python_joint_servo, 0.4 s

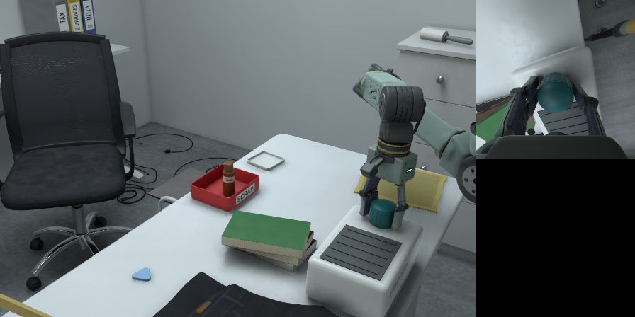R joints 26 104 -56 139 -55 100 47, 397 194 126, 0 0 -100, -95 30 0, 61. Torso joints 504. Base. Camera 158 1101 694, 50 -74 -45, -83 -56 1
arm.servo_j([0.455, 1.820, -0.982, 2.422, -0.958, 1.740, 0.829])
arm.gripper.move(0.061)
torso.move(0.504)
base.move(0.000, 0.000, 0.000)

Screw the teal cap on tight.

arm.servo_j([0.446, 1.805, -0.979, 2.422, -0.964, 1.753, -0.076])
